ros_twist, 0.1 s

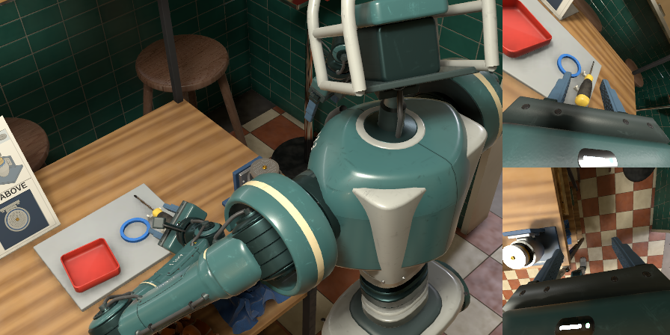R 447 -299 194, 28 3 -96, 8 -100 0, 90. L 494 174 99, 91 2 -42, 23 -87 44, 54. Base. Camera -403 612 1172, 57 -45 -69, -66 -75 -5

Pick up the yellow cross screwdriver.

right_twist: {linear: {x: 0.000, y: 0.000, z: 0.000}, angular: {x: 0.00, y: 0.00, z: 0.00}}
right_gripper: {position: 0.090}
left_twist: {linear: {x: -0.018, y: -0.026, z: 0.004}, angular: {x: 0.50, y: -0.34, z: -0.19}}
left_gripper: {position: 0.054}
cmd_vel: {linear: {x: 0.000, y: 0.000}, angular: {z: 0.00}}
